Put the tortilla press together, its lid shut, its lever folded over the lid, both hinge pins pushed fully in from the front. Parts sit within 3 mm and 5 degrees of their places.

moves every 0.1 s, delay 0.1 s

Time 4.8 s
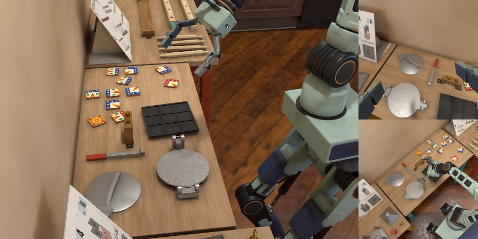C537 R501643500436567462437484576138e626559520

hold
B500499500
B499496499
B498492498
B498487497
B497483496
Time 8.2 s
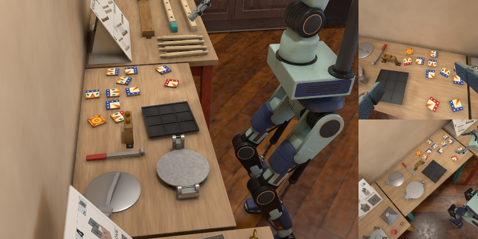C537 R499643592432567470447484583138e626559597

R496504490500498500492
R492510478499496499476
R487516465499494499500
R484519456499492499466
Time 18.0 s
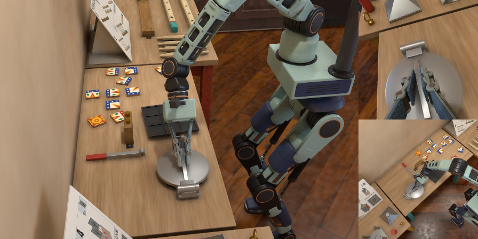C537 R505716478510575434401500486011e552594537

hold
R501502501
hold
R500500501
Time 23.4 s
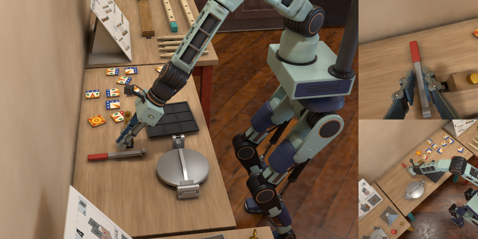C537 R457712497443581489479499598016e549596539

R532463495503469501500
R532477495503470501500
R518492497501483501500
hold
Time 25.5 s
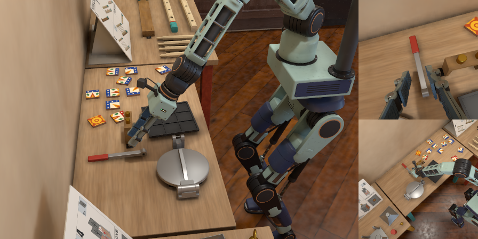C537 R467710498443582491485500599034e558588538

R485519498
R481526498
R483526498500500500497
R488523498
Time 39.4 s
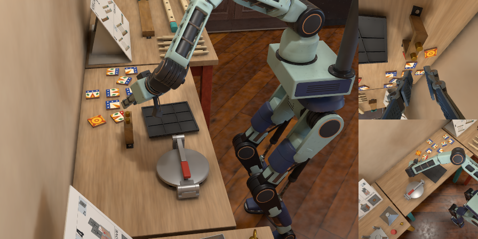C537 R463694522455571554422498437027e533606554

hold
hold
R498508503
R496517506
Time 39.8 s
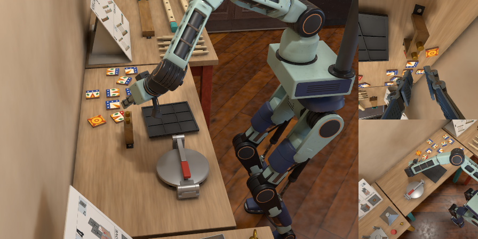C537 R463694522455571555422500437027e533607553

R494523508
R494523508500500500497
R494520507
R496516505
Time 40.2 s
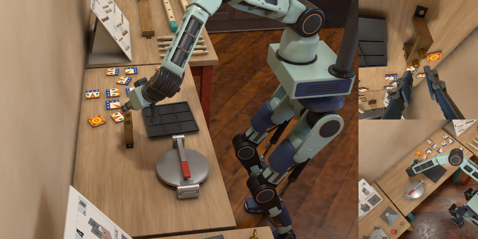C537 R461703525456571555422500437025e531611553

R498508503
hold
hold
R500500499499500500476
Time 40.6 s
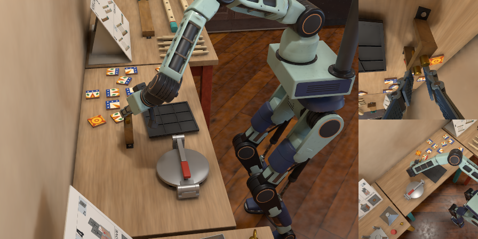C537 R460707527456571555422500437024e530613554

hold
R500501500
hold
hold
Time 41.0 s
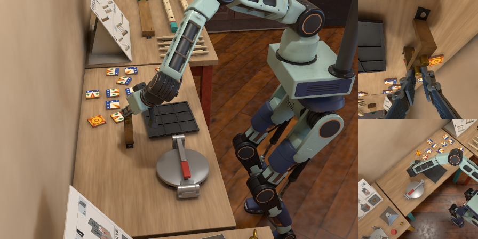C537 R459707527456571555422500437015e530613554

hold
R500489500
R500477500
R502464500499501502500
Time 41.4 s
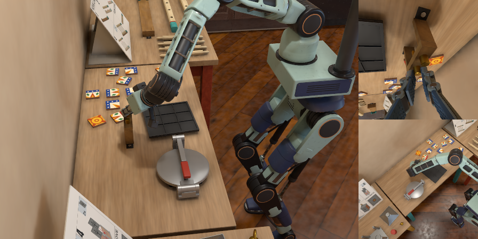C537 R459704526456571555422500437014e530610555

R506461499497503504500
R516474495490508511500
R527493492483514519500
R534504490478517522500
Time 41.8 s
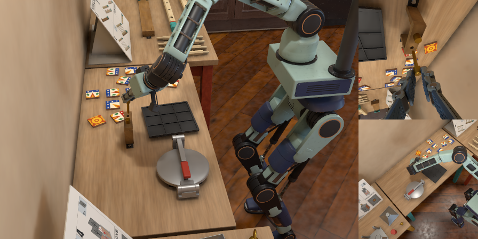C537 R463692526453571552419489442014e534602558

R535506489476517521500
R535506490474517519500e513481507
R534506490473517518500
R534506490472518516500
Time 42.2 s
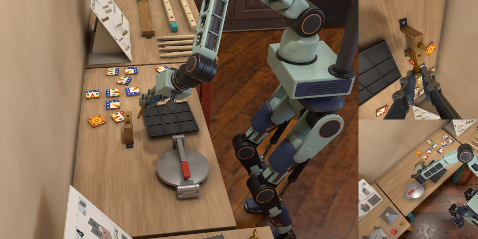C537 R479694521440570539420443479014e542590561

R535506489471518515500
R535506489470517513500
R535506489469517511500
R535506490469518509500
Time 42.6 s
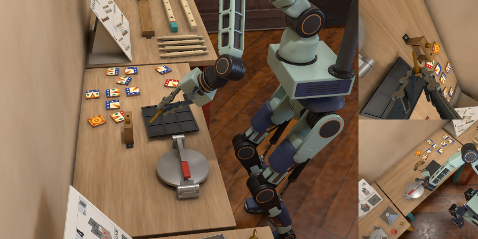C537 R493696517434570526433429522014e546585561

R535507490468518508500e505494501
R535507489468517506500e503496501
R535507490467517504500e503498500
R535509489467517502500e500501499
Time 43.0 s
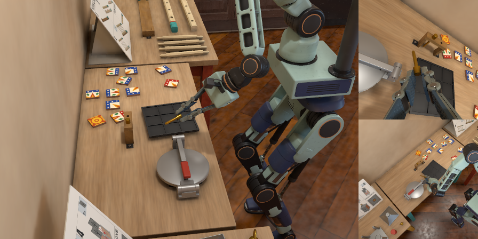C537 R508699513430570511454443568014e549582561

R533513490467518500500
R529522491470517499500
R523528493474514498500
R513528496482509498500
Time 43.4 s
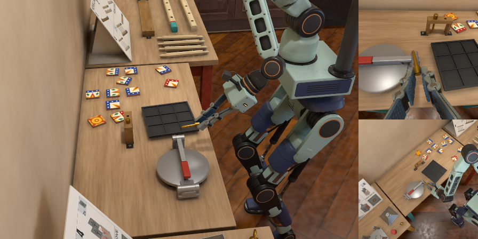C537 R522705509429571496476482595014e547585559

R505523499490505498500
R501513500
R500504499
R500500500
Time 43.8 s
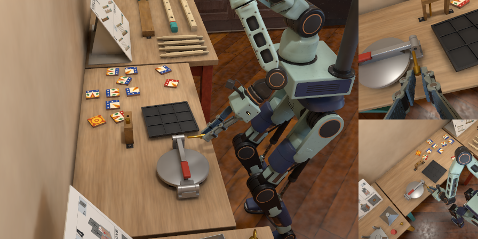C537 R526714508430571490485500599014e541594555

R500500500
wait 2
R500500501
R499501503500501499500
R498502505
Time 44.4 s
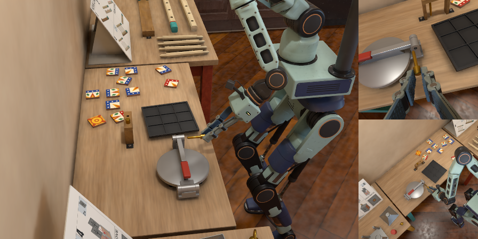C537 R526714508430571490485500599014e541594555

R496501504
R495501502
R494500500
R495500499
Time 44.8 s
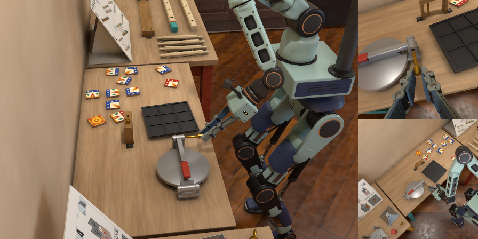C537 R524715509431572490486500599014e540593556

R495500499
R495500500
R495500500
R494499500
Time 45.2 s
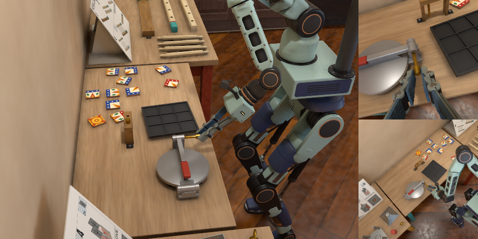C537 R522715509431572490486500599014e540593557

R494499499
R494499499
R495500500
R495500500
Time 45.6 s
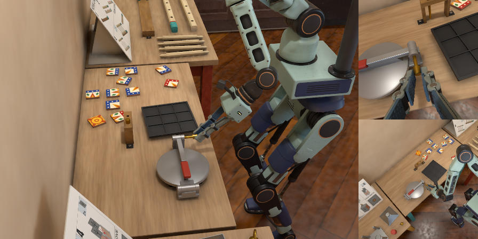C537 R519715508431572490486500599014e540593558

R494500500
R494499499
R495499500
R495500500
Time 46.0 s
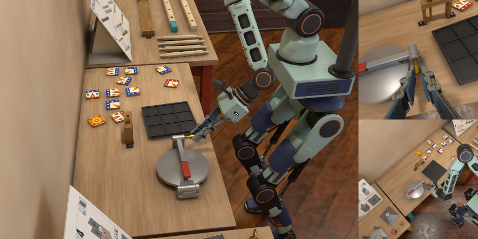C537 R517715508431572490486500599014e540593559

R494500500
R494500500
R495499500
R495499500
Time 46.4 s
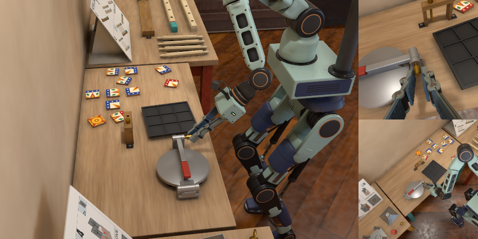C537 R515715508431572490486500599014e539593560

R494500500
R494500500
R496499500
hold
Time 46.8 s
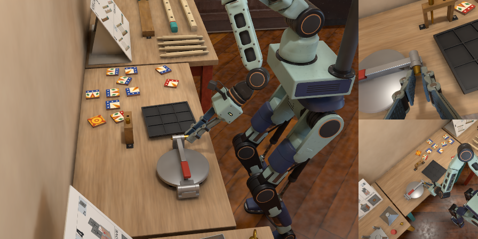C537 R513715507431572490486500599014e539593561

hold
R500500500500500500500
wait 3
R500500500500500500515
hold
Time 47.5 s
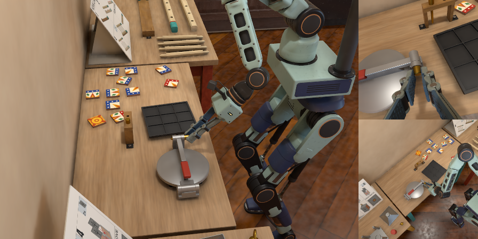C537 R513715507431572490486500599014e539593561

R500500500
hold
R501499500
R503489500
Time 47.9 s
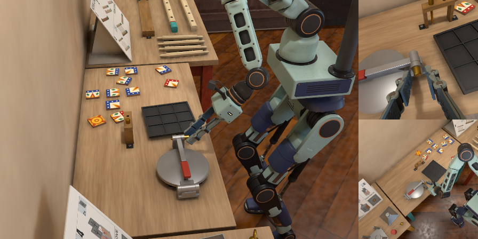C537 R512715507431572490486500599030e539593561

R505478501502500500500
R501470503509495501500
R493469503519488502500
R484475503526482502500
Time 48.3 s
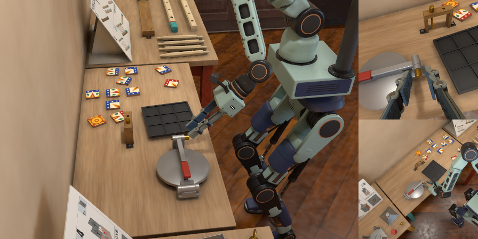C537 R513707508431572492483494598030e545585563

R477484503530480502500e510491499
R474488504532479501500e503498497
R473490503533478499500e501500496
R474491504533478498500e500502496
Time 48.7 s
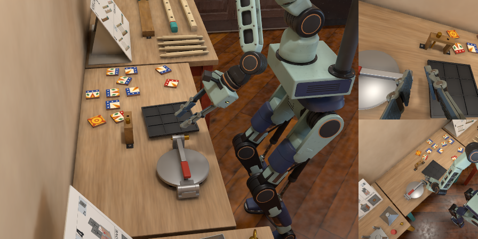C537 R505699509430572502457455578030e551580563

R474492504533478497500e497505495
R474494504532478495500
R474496503532479493500
R474497504532479492500
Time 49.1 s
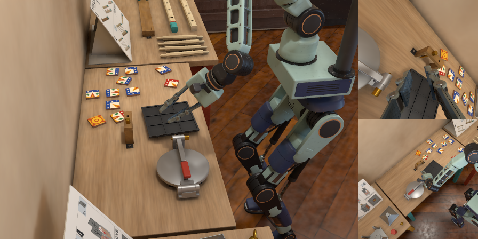C537 R493695511432572514434431531030e550582561

R475498503532478491500
R475499504531478490500
R475500504530478489500
R474501504530478487500
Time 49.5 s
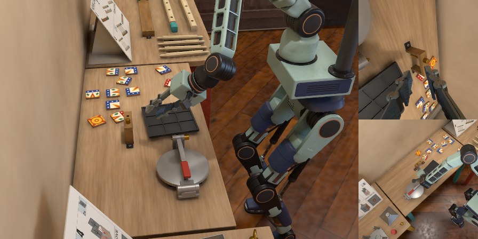C537 R482695512435572526424440476030e546587558

R474502503529479486500e485520494
R476503503527480485500
R478503504525481486500
R483502503519484489500
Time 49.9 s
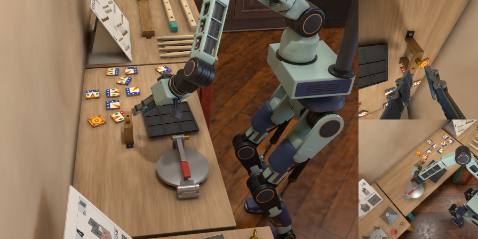C537 R470696514441571538431480430030e539597554

R488502501513489492500
R493500501507494496500
hold
R500500500500500500500
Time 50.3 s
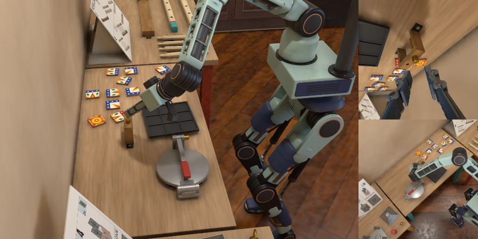C537 R466697514443571542441499420030e537600553

hold
R500500500500500500500
R500501501
R497506503
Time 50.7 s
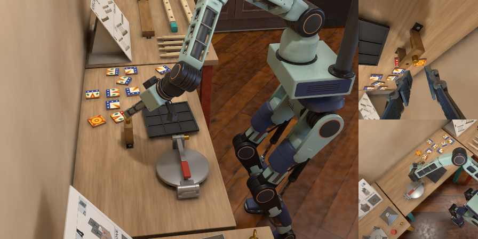C537 R466697514443571542441500419030e537600553

R493512505500500500497
R491518506
R492519506
R493517505
